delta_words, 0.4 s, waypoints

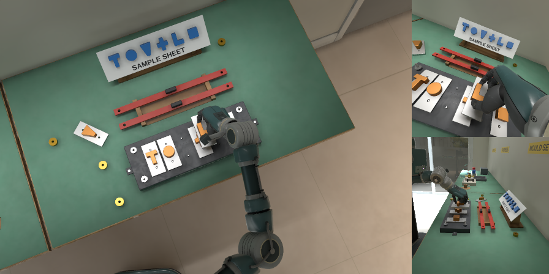R -13 1374 417, -33 94 -11, -34 -1 94, 25, tips 15 18 124, 15 71 125, 6 45 63, -10 42 56, -22 42 50. Base. Camera 1485, 0 96 27, 100 0 0

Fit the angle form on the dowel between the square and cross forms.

R right 42 down 36 near 3 ccw 3 close 15t501517497i502485496m500499500r500500500l500500500 B500500500
